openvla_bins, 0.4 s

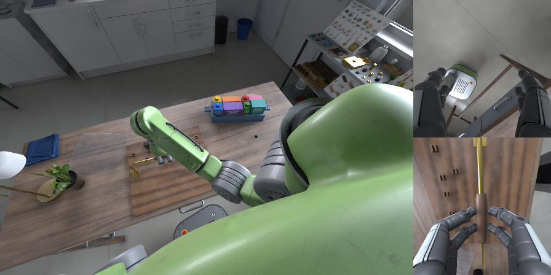R -176 78 686, 0 50 87, 27 84 -48, 15, tips 18 -15 146, 18 15 146, -18 15 146, -18 -15 146. L -533 622 405, 0 50 87, -84 -48 27, 126, tips 18 74 147, 18 -74 147, -18 -74 147, -18 74 147. Base. Head -30 60. Camera 787, 0 -50 -87

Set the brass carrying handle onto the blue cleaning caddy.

128 118 111 128 128 128 0 128 128 128 128 128 128 128 128 128 128 128 128 128 128 128 128 128 128 255 128 128 128 128 128 128 128 128 128 128 128 128 128 128 128 128 128
